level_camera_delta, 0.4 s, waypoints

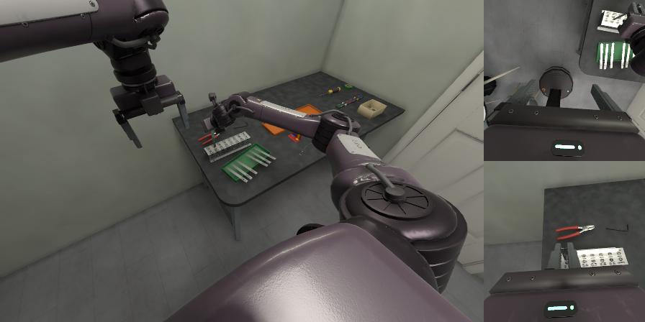R -137 497 631, -37 71 60, 85 0 53, 12. L -196 281 335, 0 100 0, 82 0 58, 110. Camera 680, 0 76 65, 100 0 0

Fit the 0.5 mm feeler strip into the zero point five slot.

R499507501499500500489 L500500500500500500500
